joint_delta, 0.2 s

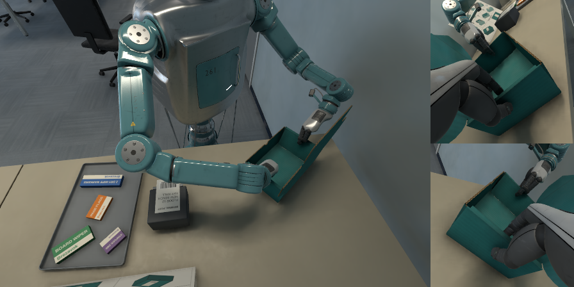R joints 60 36 -67 85 96 -59 -58, 481 -98 839, 1 10 -99, -1 99 10, 0, tips 15 37 122, 17 56 124, 7 45 61. L joints 38 34 -32 92 81 -75 -57, 470 147 847, 3 -14 -99, -10 98 -15, 0, tips 16 -39 121, 16 -62 124, 7 -45 63. Torso joints 300. Base. Camera 622 -446 1464, -47 41 -78, 66 75 0

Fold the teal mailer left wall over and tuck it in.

R497494499488504499491500t501509497i501495498m500500501 L472490522462548518433500t503473487i507533484m500500500 T499 B500500500
